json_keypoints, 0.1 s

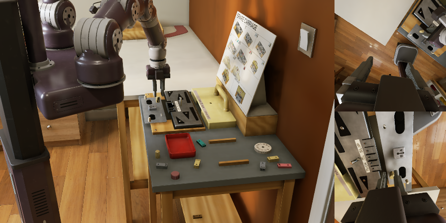R 441 175 67, 0 0 -100, -93 36 0, 22. L 335 361 279, 0 0 -100, 0 -100 0, 94. Base. Camera -260 -1066 688, 46 77 -45, 85 -52 -1
{"right": {"points": [440.9, 174.3, 187.5, 460.8, 167.0, 67.5, 421.8, 182.2, 67.5]}, "left": {"points": [334.8, 361.7, 399.1, 334.5, 304.5, 279.2, 334.5, 418.5, 278.9]}, "base": [0.0, 0.0, 0.000]}

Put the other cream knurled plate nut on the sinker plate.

{"right": {"points": [434.5, 127.6, 194.5, 455.6, 127.2, 74.5, 413.7, 128.5, 74.5]}, "left": {"points": [334.9, 361.5, 399.1, 334.7, 304.3, 279.2, 334.7, 418.3, 279.0]}}
